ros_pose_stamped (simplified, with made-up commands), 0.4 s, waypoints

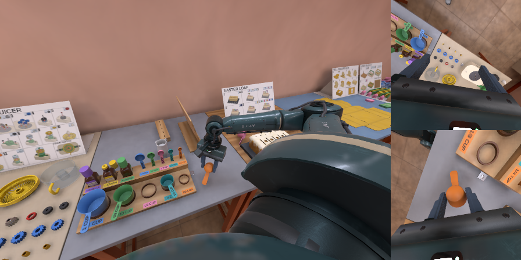R 330 -325 88, -6 12 -99, 92 39 -1, 43. L 420 332 401, -1 0 -100, 0 100 0, 110. Base. Head -40 38. Camera 96 -55 568, 61 -50 -61, -64 -77 0
right_pose: {position: {x: 0.3304, y: -0.3251, z: 0.0884}, orientation: {x: -0.550, y: -0.832, z: -0.031, w: 0.059}}
right_gripper: {position: 0.0428}
left_pose: {position: {x: 0.4197, y: 0.3322, z: 0.4013}, orientation: {x: 0.000, y: -1.000, z: 0.001, w: 0.006}}
left_gripper: {position: 0.1100}
base: {forward: 0.0000, left: 0.0000, turn_left: 0.000}
head: {pan: -0.690, tilt: 0.659}

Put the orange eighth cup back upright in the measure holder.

right_pose: {position: {x: 0.3192, y: -0.3288, z: 0.1130}, orientation: {x: -0.584, y: -0.786, z: 0.124, w: -0.160}}
right_gripper: {position: 0.0380}
left_pose: {position: {x: 0.4198, y: 0.3323, z: 0.4013}, orientation: {x: 0.000, y: -1.000, z: 0.001, w: 0.006}}
base: {forward: 0.0001, left: 0.0002, turn_left: 0.000}
head: {pan: -0.689, tilt: 0.659}
